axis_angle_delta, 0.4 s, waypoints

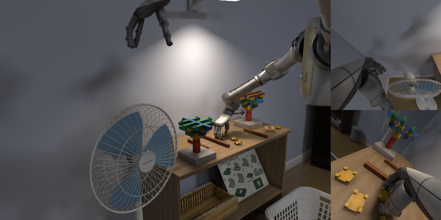R 496 -544 18, 1 2 -100, 58 81 2, 41, tips 14 22 134, 25 79 136, 7 80 135, -11 43 71. L 600 269 629, 0 0 -100, -100 0 0, 104, tips 9 10 133, 25 -112 135, 6 -113 135, -11 -113 131. Base. Camera 272 1029 629, 35 -90 -26, -94 -35 -5

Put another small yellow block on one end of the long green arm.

right position: 0.0 0.0 0.0; rotation: -0.83 -0.53 -0.16 0.1; gripper: 3.1; thumb: 0.1 0.5 0.0; index: 0.0 -0.6 0.0; middle: 0.0 -0.5 0.0; ring: 0.0 0.0 0.0
left position: 0.0 0.0 0.0; rotation: -0.94 0.34 -0.03 0.1
